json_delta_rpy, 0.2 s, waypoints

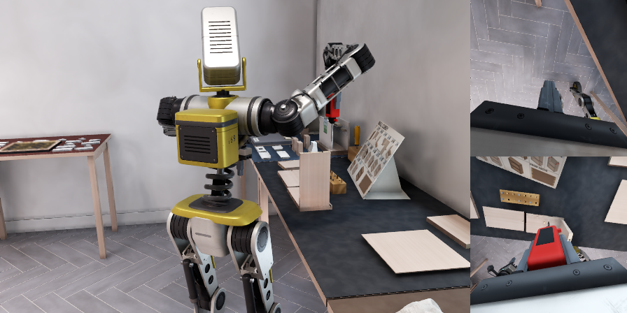R 489 -239 1199, 0 1 -100, -59 -81 -1, 42. L 472 176 877, 0 0 -100, -26 -96 0, 0. Base. Camera -1139 -687 1432, 85 47 -25, 47 -88 -3

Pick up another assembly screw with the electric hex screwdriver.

{"right": {"position": {"x": 28.2, "y": 6.0, "z": -38.0}, "rotation": {"roll": 0.0, "pitch": 0.0, "yaw": -5.0}, "grip": 0.29}, "left": {"position": {"x": -0.1, "y": 0.2, "z": -0.1}}}
